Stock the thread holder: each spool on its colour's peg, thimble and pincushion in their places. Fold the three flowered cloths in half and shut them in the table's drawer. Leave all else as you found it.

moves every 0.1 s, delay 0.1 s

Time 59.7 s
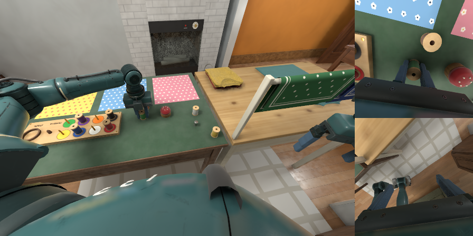C548 R600585292500600500597500475110e626505226 L456612353500600500598500519029e397552308 E515548

L499481500
L496475499
L491472499
L483475498
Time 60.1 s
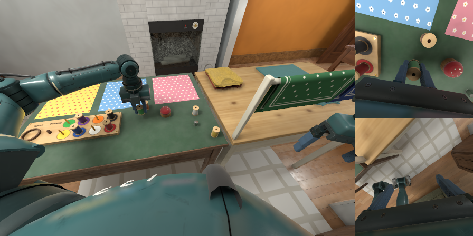C548 R600585292500600500597500475110e626505226 L455603353500600501598500519029e395549308 E515548

L475480496
L466487495499500500500
L461493495
L458498494
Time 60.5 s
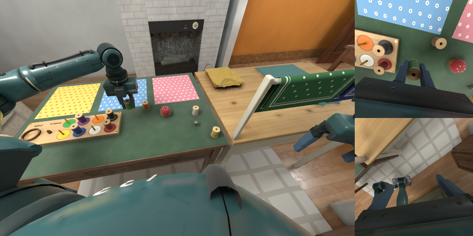C548 R600585292500600500597500475110e626505226 L442595351500600500598500519029e388545302 E515548

L456499494
L457500494
L457500494
L456501493
